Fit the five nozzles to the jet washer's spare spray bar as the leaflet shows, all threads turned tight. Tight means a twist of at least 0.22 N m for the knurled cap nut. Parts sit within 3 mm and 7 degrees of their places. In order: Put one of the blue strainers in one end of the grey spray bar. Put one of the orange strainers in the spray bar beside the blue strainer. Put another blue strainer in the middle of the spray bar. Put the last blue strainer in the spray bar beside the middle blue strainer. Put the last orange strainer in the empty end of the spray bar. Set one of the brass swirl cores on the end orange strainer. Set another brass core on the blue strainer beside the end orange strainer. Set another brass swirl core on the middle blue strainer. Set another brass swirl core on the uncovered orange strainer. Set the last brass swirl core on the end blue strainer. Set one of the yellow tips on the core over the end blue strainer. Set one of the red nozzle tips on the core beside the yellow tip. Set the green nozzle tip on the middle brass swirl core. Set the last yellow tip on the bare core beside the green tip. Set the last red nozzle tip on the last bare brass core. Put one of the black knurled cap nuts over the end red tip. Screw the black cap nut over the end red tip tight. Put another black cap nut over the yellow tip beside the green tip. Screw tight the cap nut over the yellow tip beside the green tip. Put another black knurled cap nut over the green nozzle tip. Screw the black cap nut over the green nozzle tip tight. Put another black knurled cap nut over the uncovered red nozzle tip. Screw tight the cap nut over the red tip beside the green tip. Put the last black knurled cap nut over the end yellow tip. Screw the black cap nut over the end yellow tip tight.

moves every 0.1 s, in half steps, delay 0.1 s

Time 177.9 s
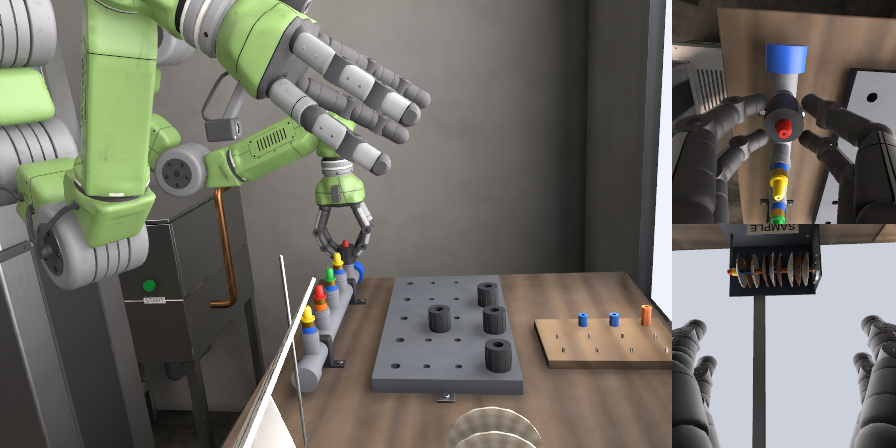C515 R511508357580557483521500598126t518426647i518574647m482574647r482426647e428535398 L497581509500600500600500506028t519522646i518478647m482478647r482522647e423537519

L498498501500382500500
L498498501500380500500
L498500501500380500500
L499500503498382501500e504504500
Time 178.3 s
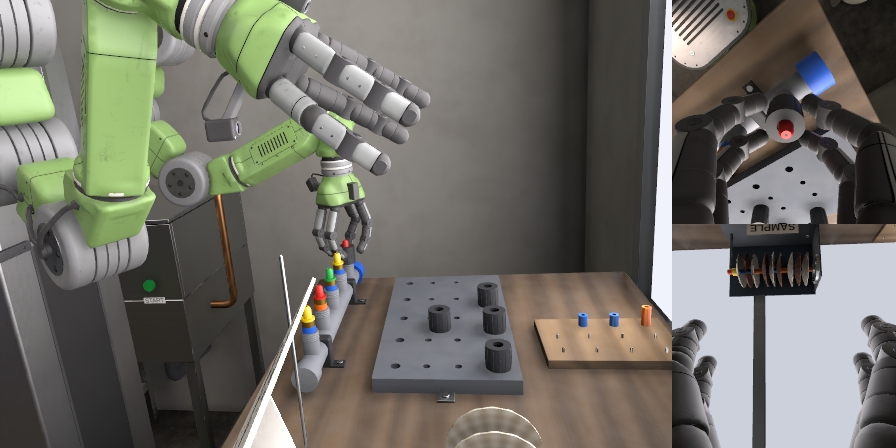C515 R511508357580557483521500598126t518426647i518574647m482574647r482426647e428535398 L497581509501600500568500573028t519522646i518478647m482478647r482522647e424540519

L499500503498382501500e502494499
L498500501500380500500
Re502500499 L498500501500380500500e502500499
L498498501500380500500
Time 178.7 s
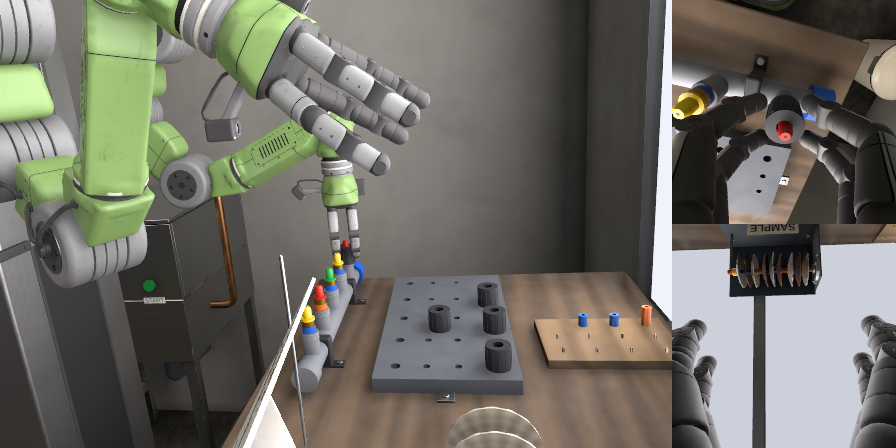C515 R511508357580557483521500598126t518426647i518574647m482574647r482426647e427535398 L497581509500600500476500597028t519522646i518478647m482478647r482522647e424541519

L498498501500382500500
L500500500500380500500
L499500503500380500500
L499500503500380500500
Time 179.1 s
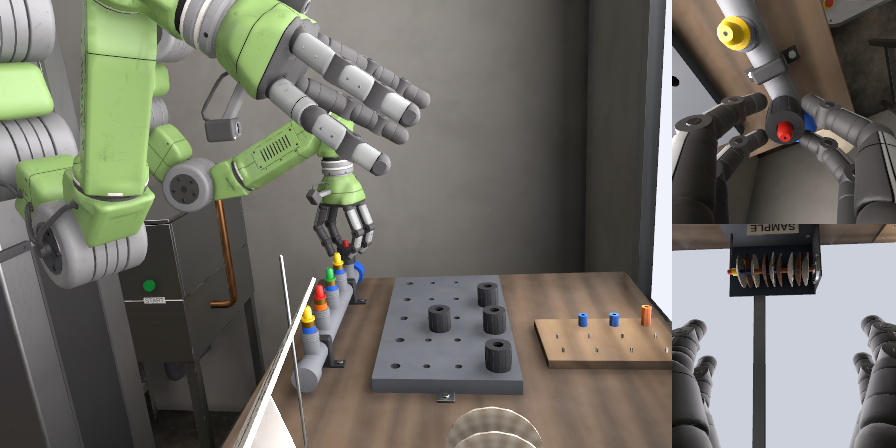C515 R511508357580557483521500598126t518426647i518574647m482574647r482426647e427535398 L497581509500600501410500544028t519522646i518478647m482478647r482522647e426544519

L498500501500408500500
L498498501500454500500
hold
Le486468503
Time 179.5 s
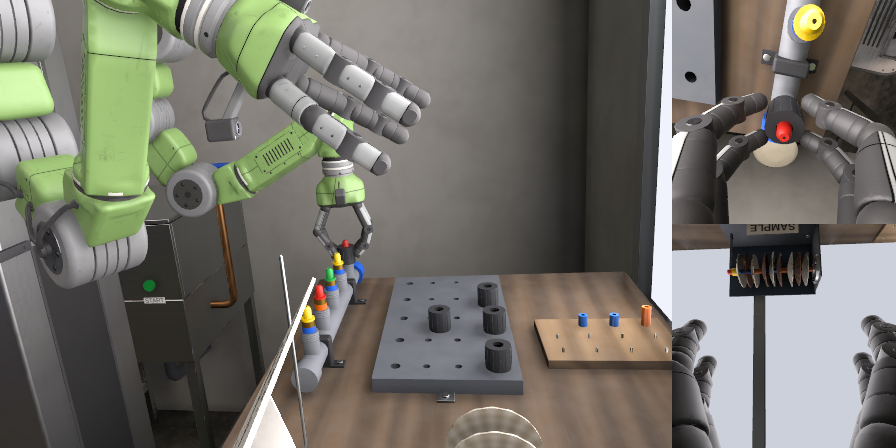C515 R511508357580557483521500598126t518426647i518574647m482574647r482426647e427535398 L497581509500600501400500502028t519522646i518478647m482478647r482522647e426546519

Le486468501
L498500501e486468501
Le498500501
hold
Lt500498500i500503500m500503500r500497500
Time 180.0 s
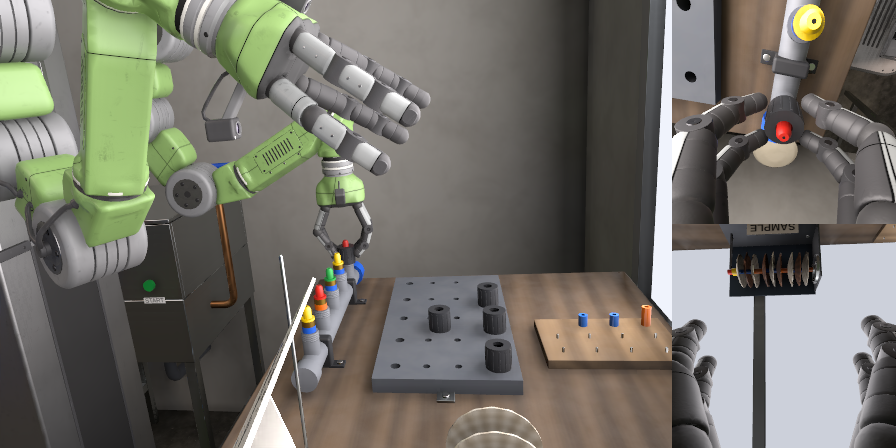C515 R511508357580557483521500598126t518426647i518574647m482574647r482426647e427535398 L497581509500600501400500503028t519522646i518478647m482478647r482522647e426546519

Lt500492500i500505500m500505500r500495500
Lt500493500i500505500m500505500r500495500
Li500505500m500505500r500495500
Lt500497500i500506500m500505500r500495500
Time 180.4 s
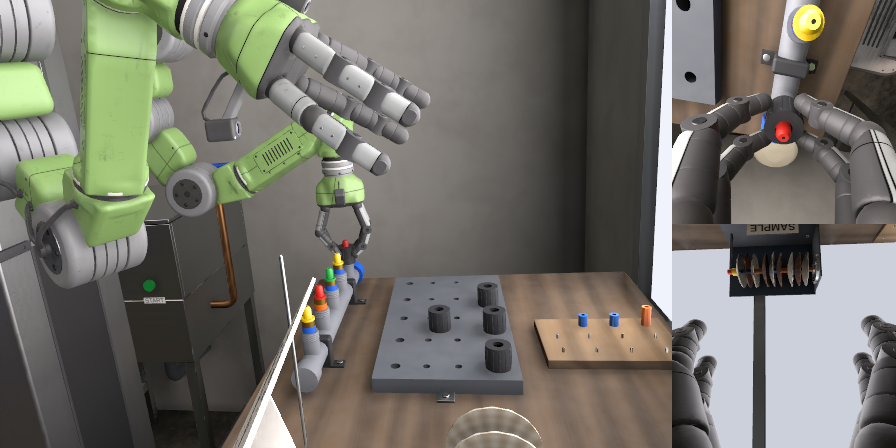C515 R511508357580557483521500598126t518426647i518574647m482574647r482426647e427535399 L497581509500600501400500503017t519515646i518483647m482483647r482518647e426546519

Lt500499500i500503499m500502499r500497499
Re502500499 L499500503500508500500t500494498i500510496m500510496r500489496e496490501
L499500503500548500500t500490495i500516492m500516492r500483492
L498498501499590498500t500491496i500514494m500514494r500485494
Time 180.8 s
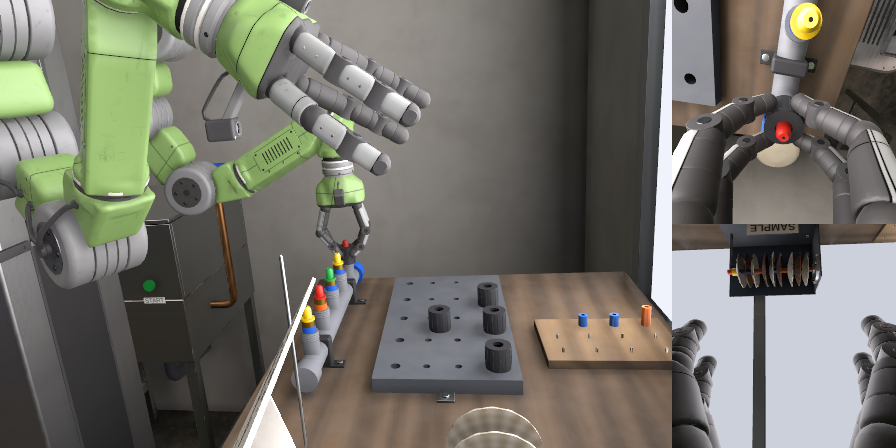C515 R511508357580557483521500598126t518426647i518574647m482574647r482426647e428535398 L497581509500600501401499517008t519512645i518488645m482487645r482513646e426544519

L498498501499612498500t499491497i500513495
L498498501500618500500t499490496i500515493m500515494r500484493
L498498501500618500500t499489495i500518492m500517493r500482492
L498498501500618500500t499488494i500519491m500518492r500481491
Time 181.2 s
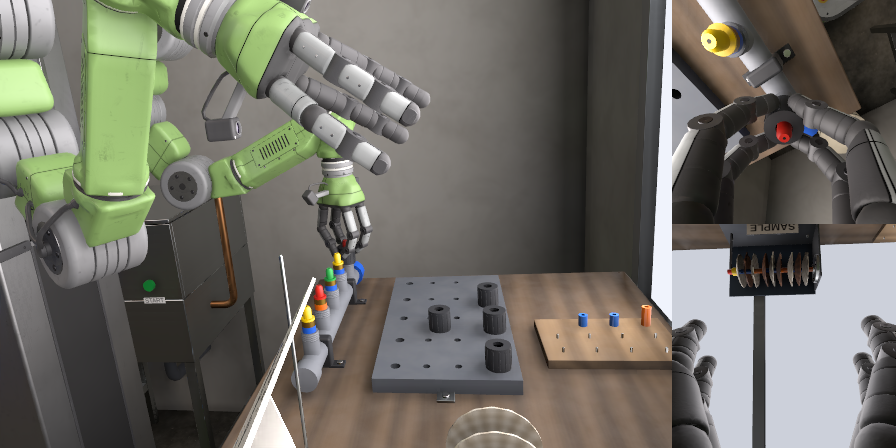C515 R511508358580557483521500598126t518426647i518574647m482574647r482426647e427535398 L497581509500600500447500585006t519510645i518489645m482488645r482512645e424541519

L498498501500618500500t499489495i500517492m500516493r500482492
L498498501500616500500t499490496i500516493m500515494r500484493
L498498501500616500500t499491496i500515494m500514494
L498498501500618500500i500514494r500485494
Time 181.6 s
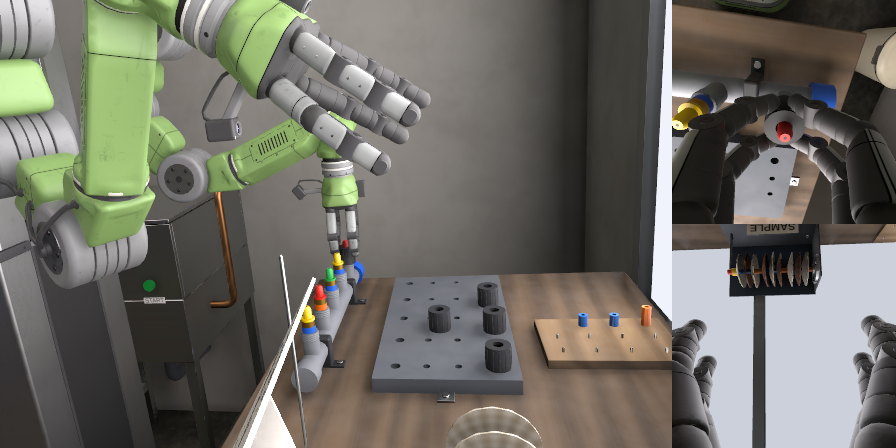C515 R511508358580557483521500598126t518426647i518574647m482574647r482426647e428535398 L497581509500600500530500595006t519510645i518489645m482488645r482512645e423537519

L498498501500618500500t499492496i500513494m500513494r500486494
L498498501500618500500m500512495
L498498501500618500500t499492497i500512495r500487495
L498498501500618500500m500511496
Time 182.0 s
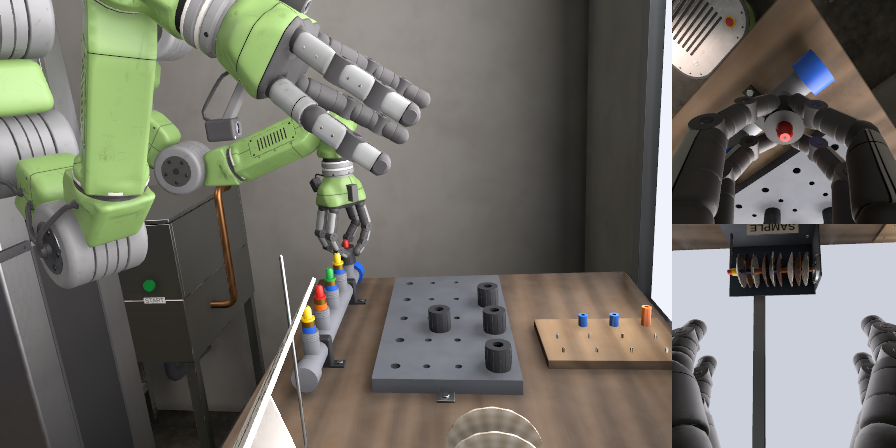C515 R511508358580557483521500598126t518426647i518574647m482574647r482426647e428535398 L497581509500600500592500539006t519510645i518489645m482488645r482512645e422534519

L498498501500618500500
L498498501500618500500t499493497m500512495r500487495
L498498501499618498500t499497498i500507497m500506497r500493497
L500498500497618499500r500492497
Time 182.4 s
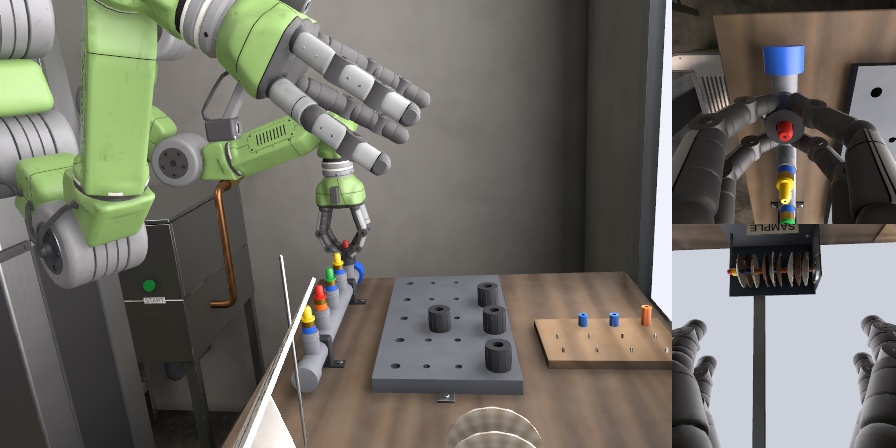C515 R511508357580557483521500598126t518426647i518574647m482574647r482426647e428535398 L497582509500600500590500456006t520509645i518487646m482490645r482513646e422530519

L500498500500618500500i500509497m500505498
L501496502500616500500t497498499i500511496m500505498r500491496
L503496501499596498500m500501499r500493497e502496499
L504494500499572498500t495504502i500509497m500496501r500495498e502508499
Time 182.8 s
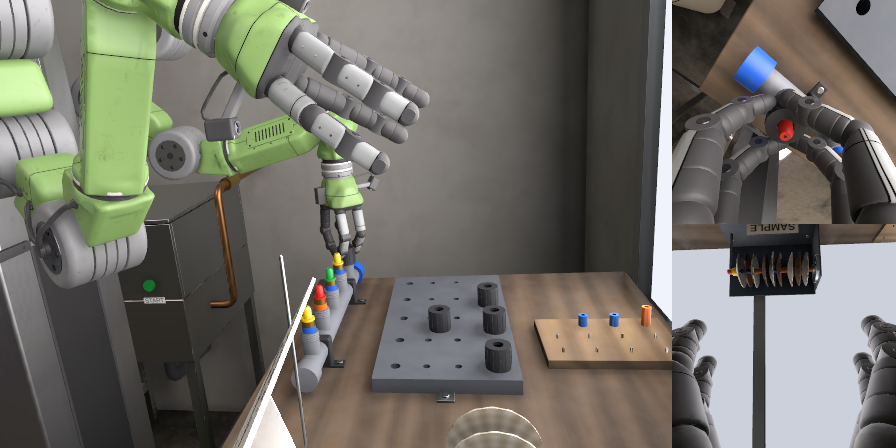C515 R511508358580557483521500598126t518426647i518574647m482574647r482426647e428535398 L497582509499600500533500406000t523499640i518485646m482499642r482511645e421527519

L504494500501542497500t495510505i500507498m500492502r500497499
Lt495513506i500506498m500490503r500498500
Lt495515507i500505499m500488504r500499500
Li500504499m500487504r500499500
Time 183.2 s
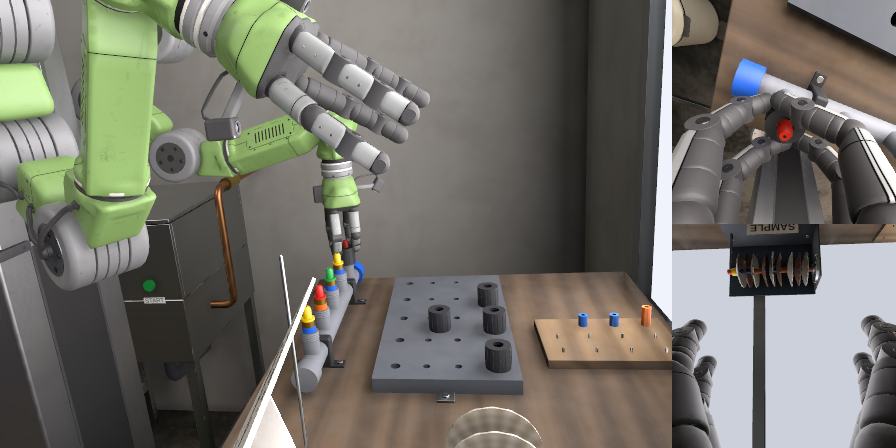C515 R511508358580557483521500598126t518426647i518574647m482574647r482426647e428535398 L497582509499600500516500401000t523496639i518484647m482500642r482513646e421528519

Lt496516507i500503499r500499500
Lt496519507i500500499m500483504r500503500
Lt496525508i500493500m500476505r500510501
L504494499t496529508i500489500m500472505r500514500
Lt496532509i500489500m500469506
L504488499t496537510m500464506
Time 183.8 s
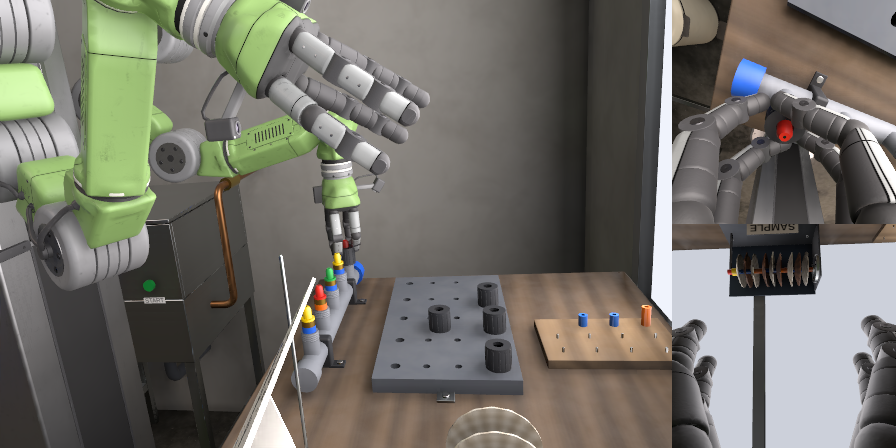C515 R511508358580557483521500598126t518426647i518574647m482574647r482426647e428535398 L497582509499600500517500401005t523498637i518476647m482499641r482524647e421528519

L504480499t495543510m500459506
L503468497t494545509i500499500m500456505
L499466496501500502500t496521501m500486501e508494499
Re495496504 L508460493500478500500t500495499m500506499e520504496
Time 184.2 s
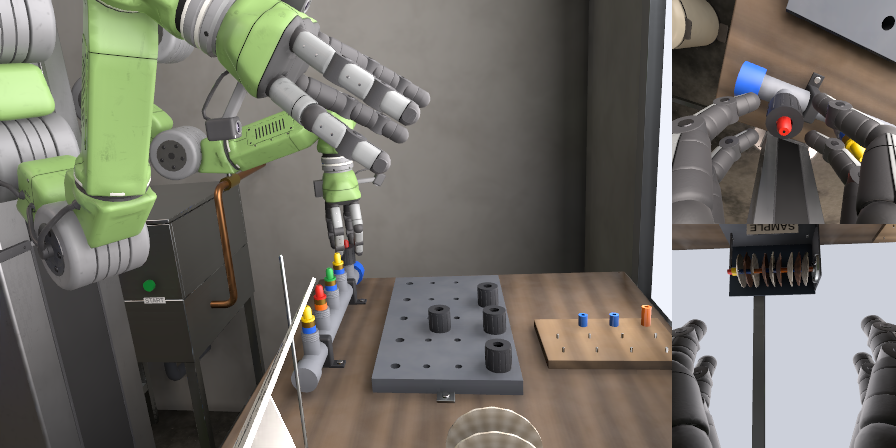C515 R511508357580557483521500598126t518426647i518574647m482574647r482426647e428535398 L498577509500600500516500401053t518541647i518472647m482459647r482528646e422527519

L523462487500454500500t501487499m500512500
L544466474500430500500t501489500m500509500
L562474461500414500500m500505500
L579482450500408500500
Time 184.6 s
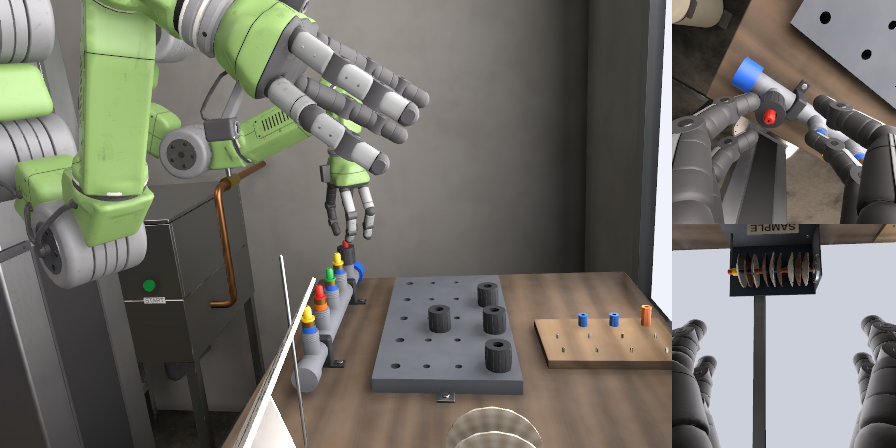C515 R511508358580557483521500598126t518426647i518574647m482574647r482426647e427535398 L504570504500600500552500415042t518530647i518472647m482470647r482528646e433527517

L590488443500408500500
L593494440500408500500
L593498440499406498500
L591506441499406498500
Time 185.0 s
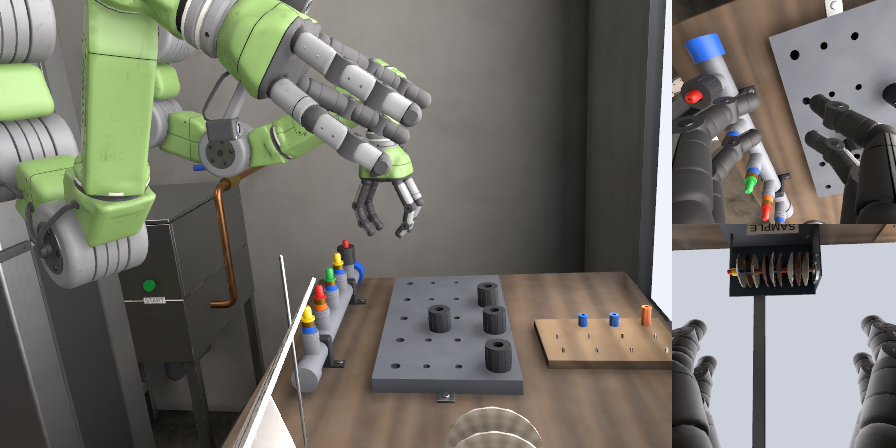C515 R511509357580557483521500598126t518426647i518574647m482574647r482426647e427535398 L523568492499600501594502466041t518529647i518472647m482471647r482528646e455527510

L591512443499406496500
L590522443499406496500
L588530444499406498500
L577540450499408498500
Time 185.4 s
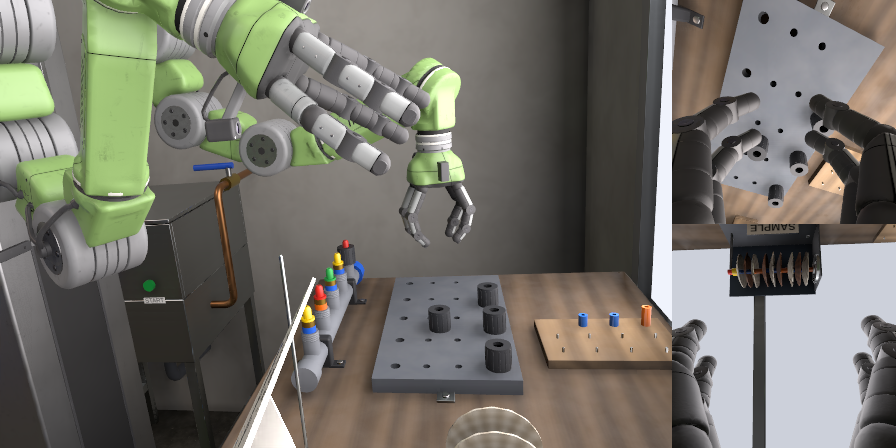C515 R511508357580557483521500598126t518426647i518574647m482574647r482426647e427535399 L543572479498600500594501535041t518529647i518472647m482471647r482528646e475526501

L564546460499408496500
L543548472499406496500
L525546486499408496500
L510536494499426496500
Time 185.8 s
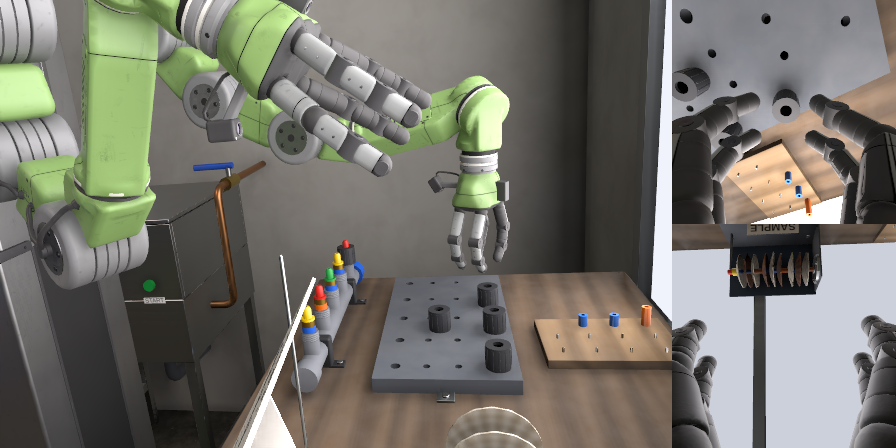C515 R511509357580557483521500598126t518426647i518574647m482574647r482426647e427535399 L555581471498600500551501586041t518529647i518472647m482471647r482528646e484521497

L502524499499446496500
L499512503499470498500
hold
hold
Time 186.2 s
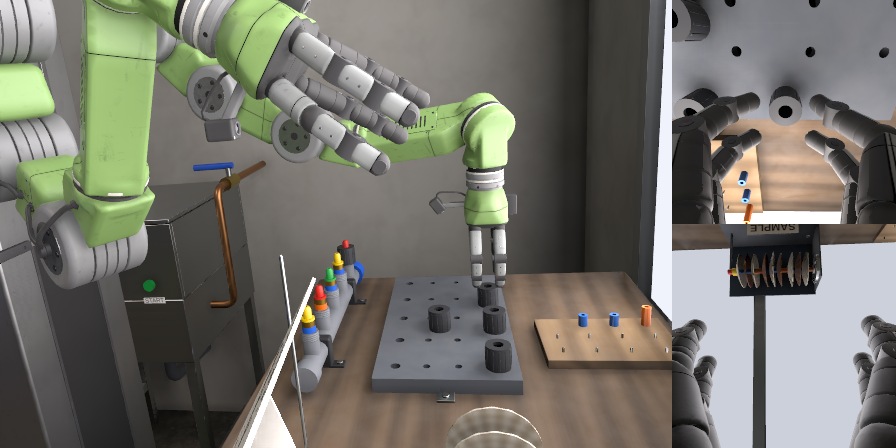C515 R511508357580557483521500598126t518426647i518574647m482574647r482426647e427535399 L557586470499600500519500598041t518529647i518472647m482471647r482528646e484521497

hold
hold
L497500503
hold
L497500503
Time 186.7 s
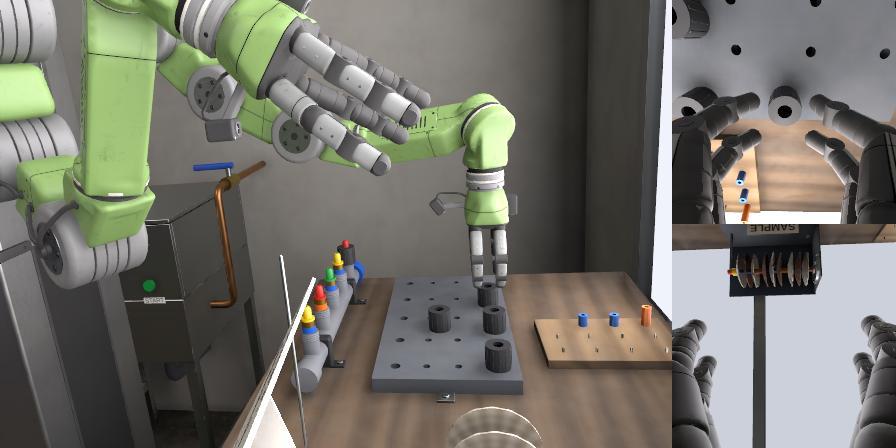C515 R511508357580557483521500598126t518426647i518574647m482574647r482426647e427535399 L557586471500600500520500598041t518529647i518472647m482471647r482528646e484522497

hold
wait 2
L496510501t500494500i500506500m500506500r500495500
L496522501t500488500i500511500m500511500r500489500
L496528501t500487500i500512500m500512500r500489500
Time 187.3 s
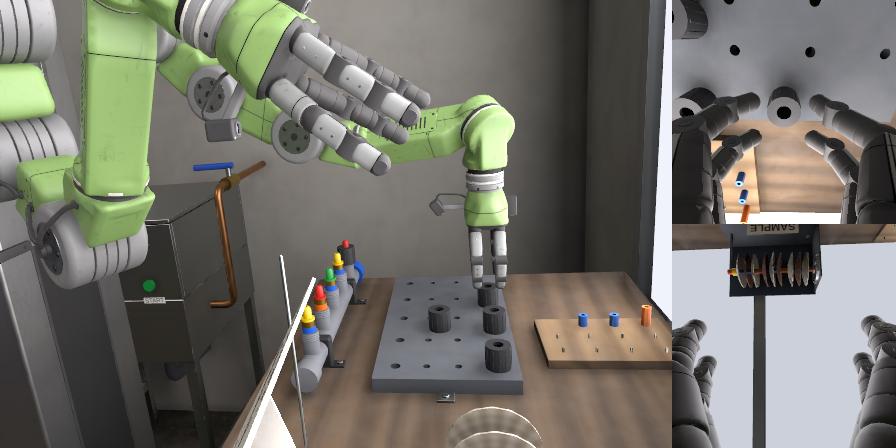C515 R511508357580557483521500598126t518426647i518574647m482574647r482426647e427535399 L556588471499600500520500598035t518525647i518474647m482474647r482526646e484522497

L499522503i500511500m500512500r500489500
L497516503t500494500i500506500m500506500r500495500
L499508503i500504500m500504500r500495500
Lt500493497i500510496m500510496r500491496
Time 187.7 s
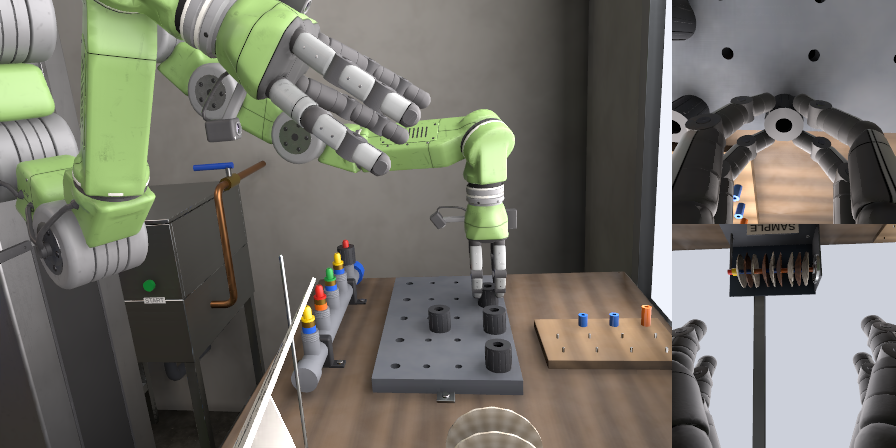C515 R511508357580557483521500598126t518426647i518574647m482574647r482426647e427535399 L557592471500600500520500598013t518515647i518485647m482485647r482516647e484522497

Lt500488494i500518491m500518491r500483492
Li500517492m500517492
Lt500490496i500514494m500515494r500487495
Lr500487495
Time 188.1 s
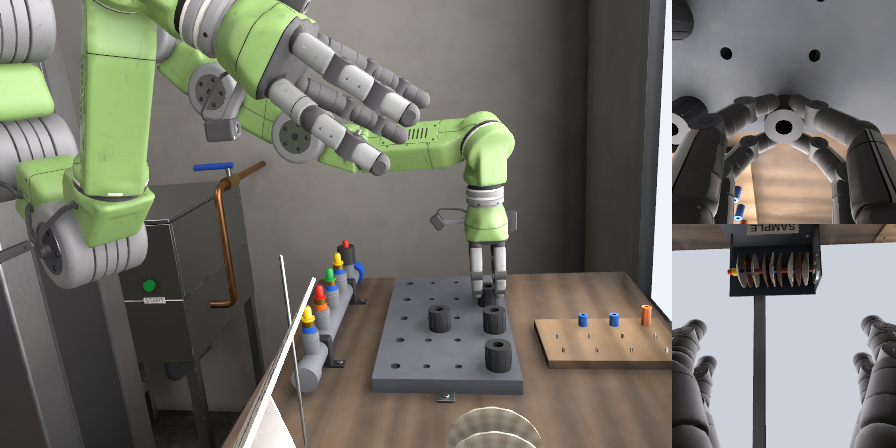C515 R511509357580557483521500598126t518426647i518574647m482574647r482426647e427535399 L557593471500600500520500598007t519511646i518488645m482488645r482512645e484522497

Li500514494r500486495
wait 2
Lt499491496i500513495m500513495r500488495
Li500512495m500512495
Lt499492497r500489496
Li500512496
L499496503t500493497m500511496r500490496
L499488503i500511496
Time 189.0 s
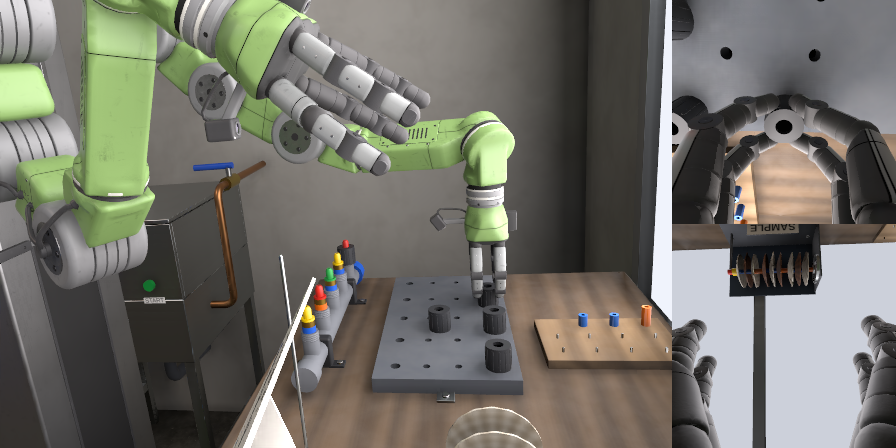C515 R511508357580557483521500598126t518426647i518574647m482574647r482426647e427535399 L557593471500600500520500598007t519511646i518488646m482488646r482512646e484522497

L498476501m500510496r500491496
L496466501500496500500i500510496
L489452504500480500500t499494498m500509496r500491497
L478442509500462500500
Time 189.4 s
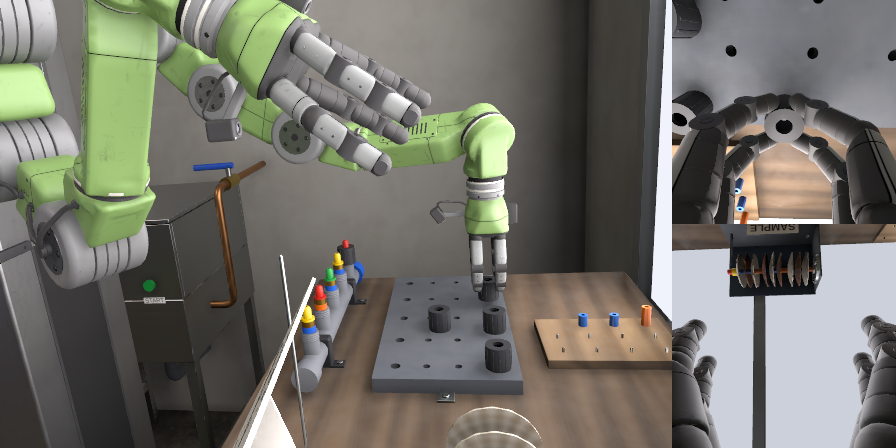C515 R511508357580557483521500598126t518426647i518574647m482574647r482426647e427535399 L556588471500600500517500599008t519511646i518488646m482488646r482513646e483523497

L455436516500442500500i500509496r500492497
L430438523500428500500m500508497
L406446528501422502500i500508497
L394456531501422502500t500494497m500507497r500492497
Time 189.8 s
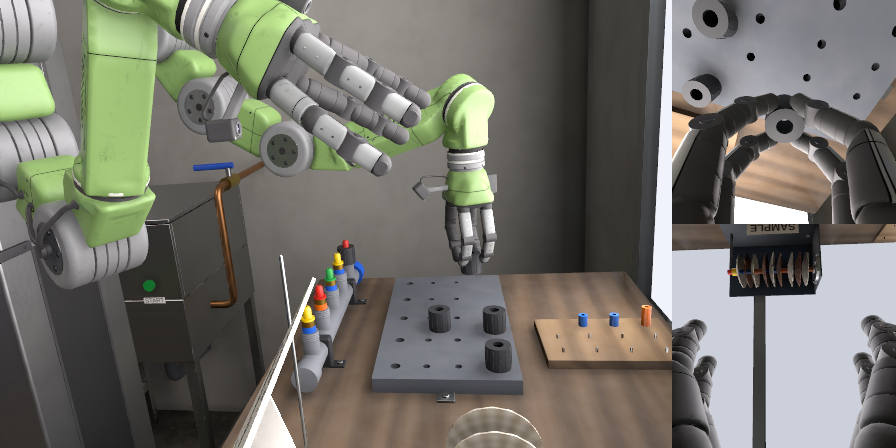C515 R511509357580557483521500598126t518426647i518574647m482574647r482426647e427535398 L546575474501600499473501596008t519512646i518488646m482488646r482513646e472531501

L386466534501420502500
L385474534499420503500r500493497
L383482535500420504500m500509497r500492497
L383488537501422504500t499493497i500510496m500510496r500490496
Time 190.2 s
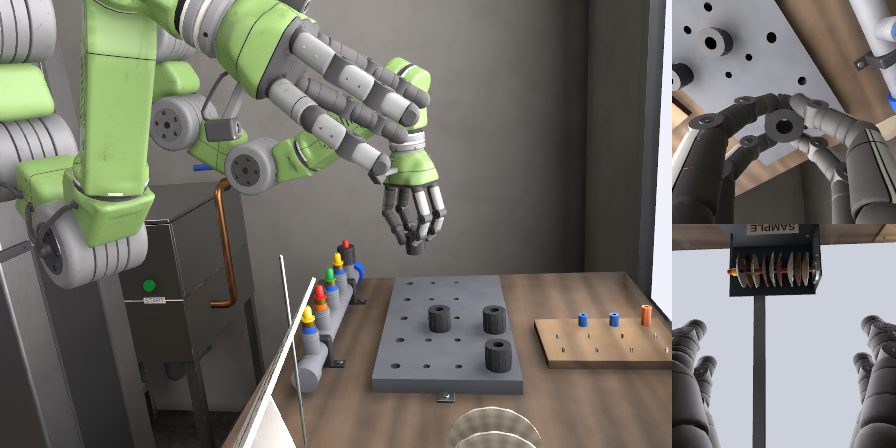C515 R511508357580557483521500598126t518426647i518574647m482574647r482426647e427535398 L522568481502600499425502566008t519512646i518488646m482488646r482513646e451534508

L393492533501422504500t499492497i500511495m500511496r500489496
L404496529501420504500
L423502524501420502500
L443504518501424502500
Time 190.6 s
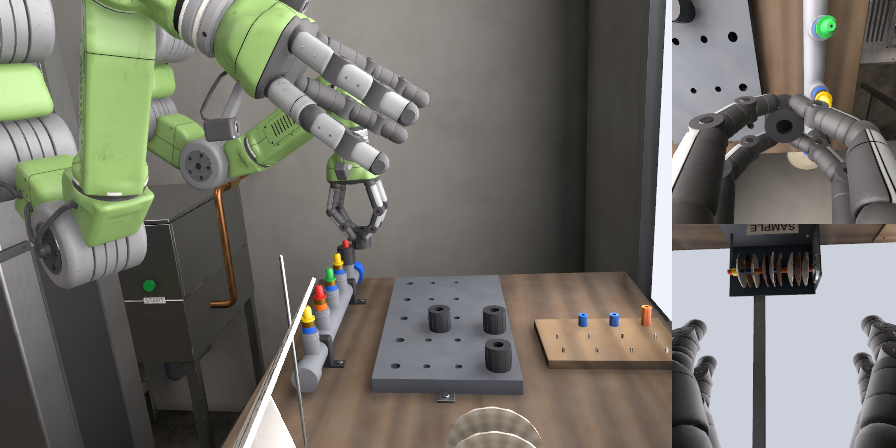C515 R511508357580557483521500598126t518426647i518574647m482574647r482426647e427535398 L500566488501600500401501514007t519512646i518488646m482488646r482513646e432532515

L462504513499438503500
L478504509501454502500
L489504504501476502500
hold
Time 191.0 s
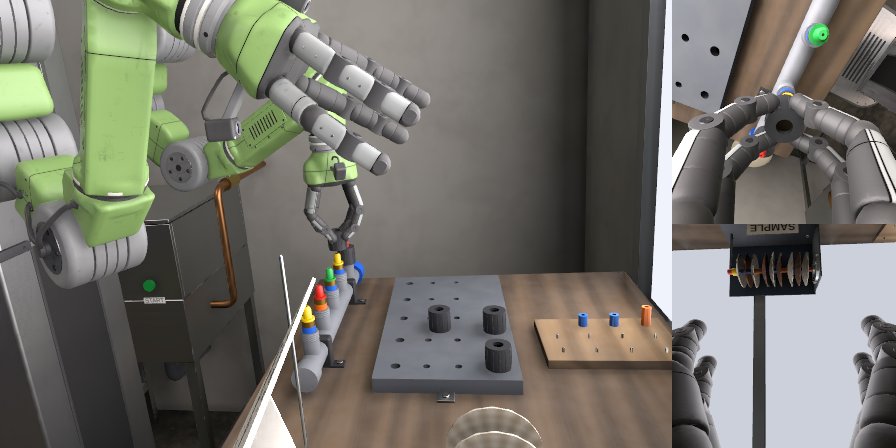C515 R511508357580557483521500598126t518426647i518574647m482574647r482426647e428535398 L494567490501600500403501476007t519512646i518488646m482488646r482513646e427533517

Lt500493497i500510496m500509496r500490496
L499500503500500500500
hold
hold
L496504501
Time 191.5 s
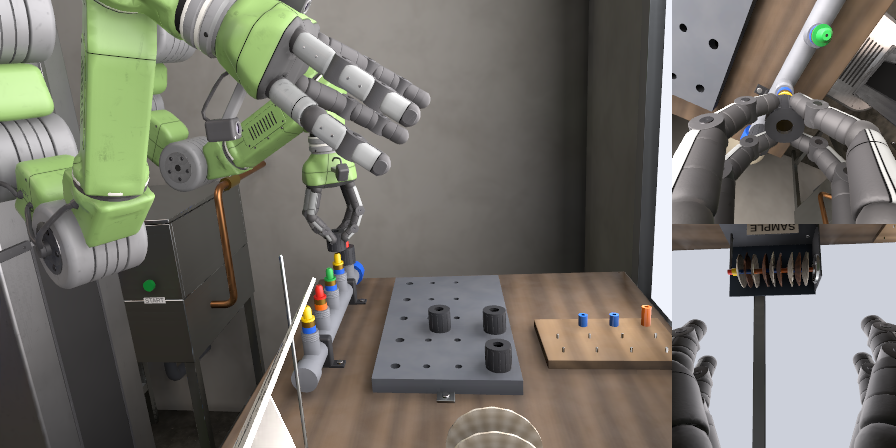C515 R511508357580557483521500598126t518426647i518574647m482574647r482426647e427535398 L494567490500600500404500472007t519512646i518488646m482488646r482513646e427533517

L496510501
L499516503e496504501
L501522502e494504502
Re498500501 L498528501e496516501
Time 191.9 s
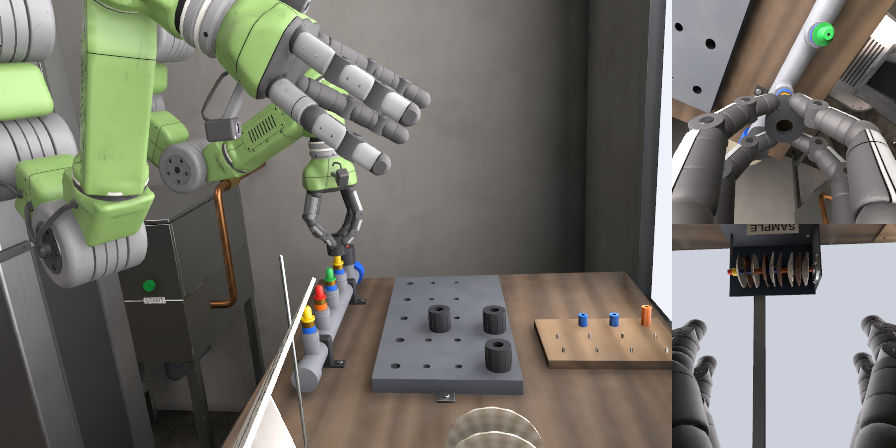C515 R511508357580557483521500598126t518426647i518574647m482574647r482426647e427535399 L494570490500600500404500473007t519512646i518488646m482488646r482513646e427534517

L498532501
L498528501
L499524503
L499520503
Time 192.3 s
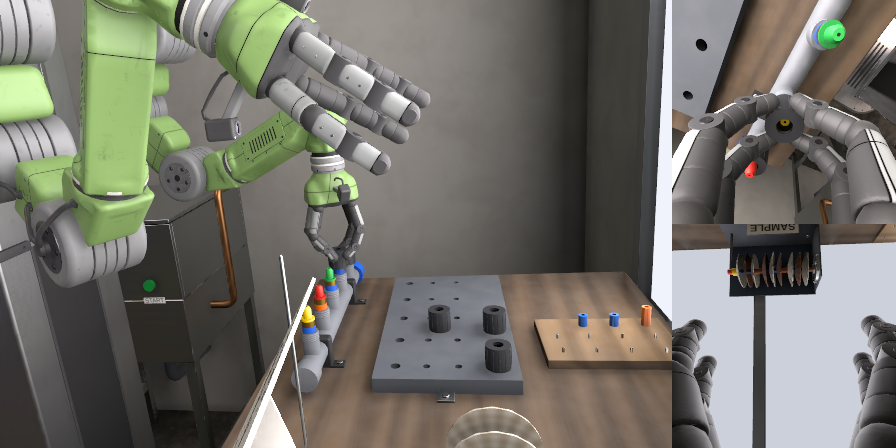C515 R511508357580557483521500598126t518426647i518574647m482574647r482426647e427534399 L494577490500600500404500473007t519512646i518488646m482488646r482513646e426538518

L498514501
L498508501
L498502501500508500500
L496502501500546500500m500510496
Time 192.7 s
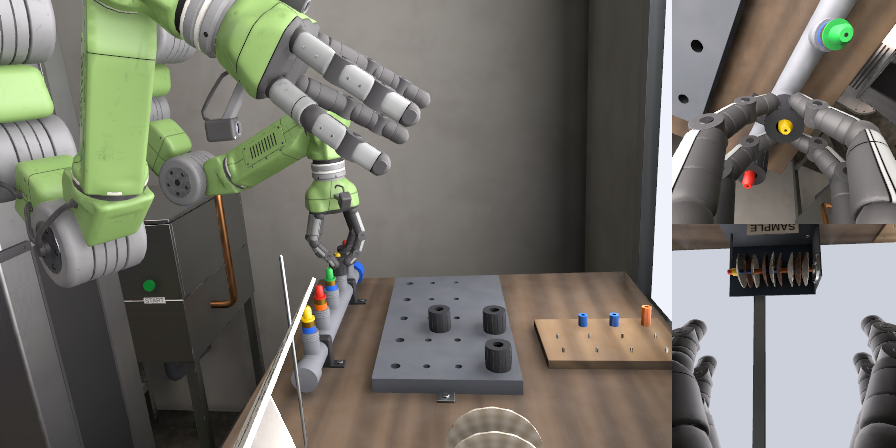C515 R511508357580557483521500598126t518426647i518574647m482574647r482426647e427534399 L494579490500600500403500474008t519511646i518488646m482489645r482512645e425540518

L498502501500588500500
L498502501500608500500
L496502501500614500500
L496502501500616500500
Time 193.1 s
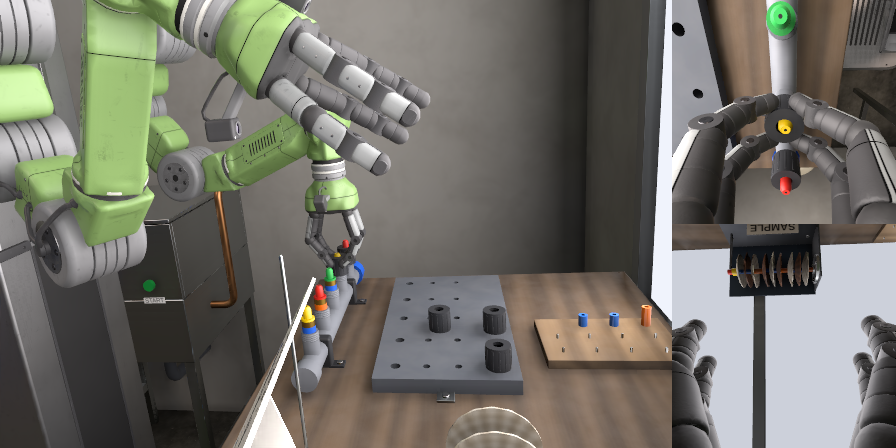C515 R511508357580557483521500598126t518426647i518574647m482574647r482426647e427535399 L494579490500600500406500534008t519511646i518488646m482489645r482512645e425538518

Re502500499 L496502501500614500500e494474502
L496502501500614500500t499492497i500512495m500510496r500490496
L496502501500614500500
L496502501500614500500
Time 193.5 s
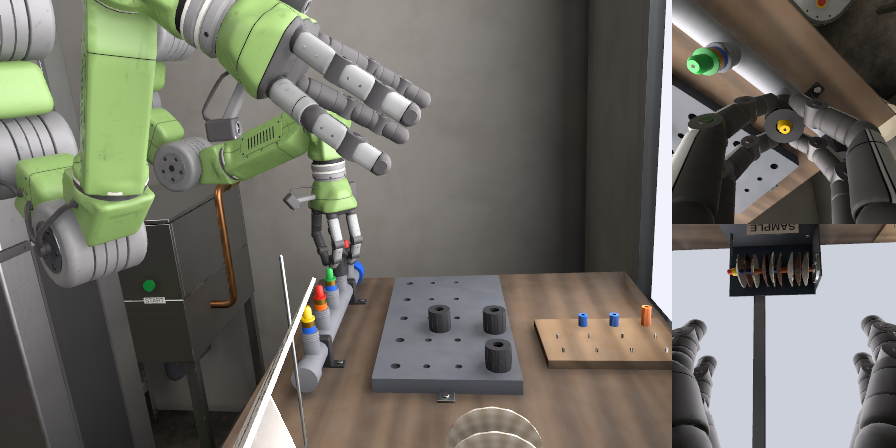C515 R511509357580557483521500598126t518426647i518574647m482574647r482426647e427535399 L494579490500600500473500596007t519511646i518488646m482489645r482512645e423532518

L496502501500614500500
L496502501500614500500
L497502503500614500500
L497502503500614500500t499493498i500511496m500509497r500491497
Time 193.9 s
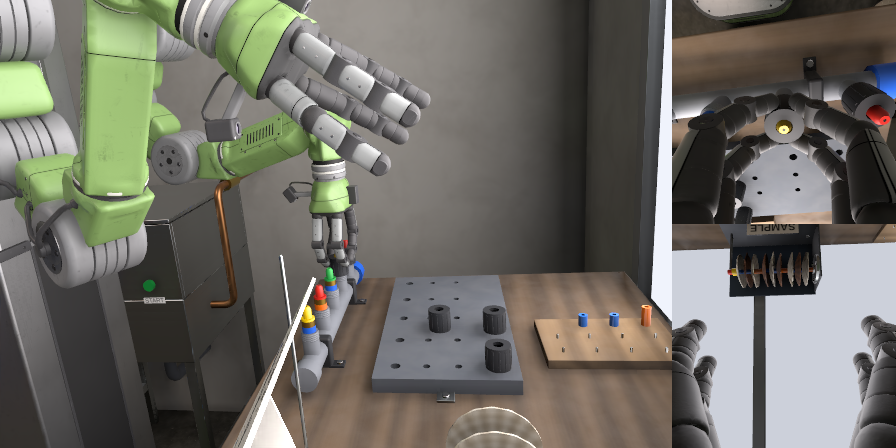C515 R511508357580557483521500598126t518426647i518574647m482574647r482426647e427535399 L494579490500600500553500585007t519511646i518488646m482489645r482512645e423528519

L497502503500614500500
L497502503500614500500e498498501
L497502503500612500500t499494497i500509496m500508497r500492497e498506501
L497502503500612500500t499495498i500508498m500506498r500494498
